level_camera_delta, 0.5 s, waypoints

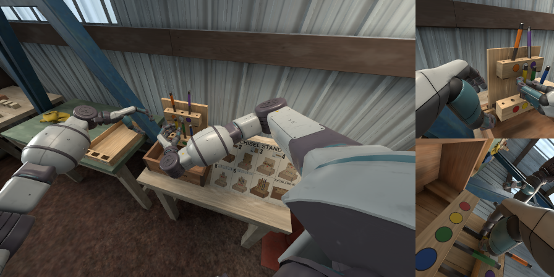R -169 482 575, 35 -2 93, -94 0 35, 8, tips 22 45 153, 30 73 155, 6 73 154. L -337 476 602, 63 77 5, -37 36 -86, 69, tips 21 -13 153, 30 -102 154, 6 -103 154. Base. Head -32 44. Camera 735, 0 69 72, 100 0 0

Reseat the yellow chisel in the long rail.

R498509498499499499492t501509497i500494498m500498499 L500500500500500500501t500500500i500500500m500499500 B500500500
